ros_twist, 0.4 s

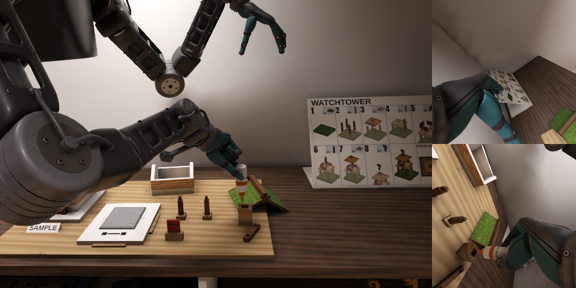R 410 58 150, 65 -2 -76, 2 100 0, 12, tips 15 27 124, 15 64 125, 6 45 64, -10 42 56. L 488 315 432, 0 0 -100, -100 0 0, 96, tips 15 12 123, 21 -106 124, 4 -106 125, -13 -107 122. Base. Camera 405 -710 456, -6 96 -29, 100 5 -4

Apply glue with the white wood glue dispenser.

right_twist: {linear: {x: 0.011, y: 0.003, z: -0.005}, angular: {x: 0.00, y: 0.00, z: 0.00}}
right_gripper: {position: 0.000}
right_thumb: {thumb_x: 0.000, thumb_y: 0.000, thumb_z: 0.000}
right_index: {index_x: 0.000, index_y: 0.000, index_z: 0.000}
right_middle: {middle_x: 0.000, middle_y: 0.000, middle_z: -0.002}
right_ring: {ring_x: 0.000, ring_y: 0.004, ring_z: -0.002}
left_twist: {linear: {x: 0.000, y: 0.000, z: 0.000}, angular: {x: 0.00, y: 0.00, z: 0.00}}
left_gripper: {position: 0.096}
left_thumb: {thumb_x: 0.000, thumb_y: 0.000, thumb_z: 0.000}
left_index: {index_x: 0.000, index_y: 0.000, index_z: 0.000}
left_middle: {middle_x: 0.000, middle_y: 0.000, middle_z: 0.000}
left_ring: {ring_x: 0.000, ring_y: 0.000, ring_z: 0.000}
cmd_vel: {linear: {x: 0.000, y: 0.000}, angular: {z: 0.000}}
